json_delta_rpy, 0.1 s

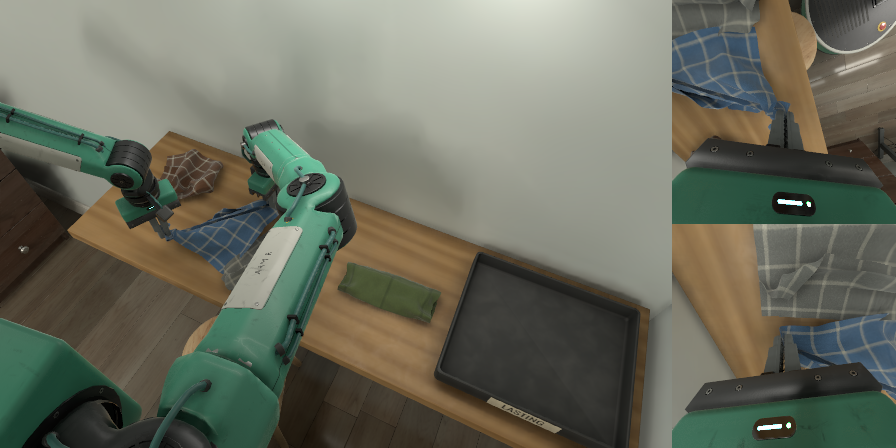R 726 -26 44, 0 -1 -100, -98 20 0, 3. L 533 155 96, 0 -2 -100, -79 61 -1, 2. Base. Camera 85 -393 927, 57 18 -80, 31 -95 0

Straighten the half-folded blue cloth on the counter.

{"right": {"position": {"x": 1.0, "y": 2.1, "z": -3.3}, "rotation": {"roll": 0.0, "pitch": -0.3, "yaw": 0.5}, "grip": 0.05}, "left": {"position": {"x": -1.9, "y": 4.7, "z": -7.8}, "grip": 0.00}}
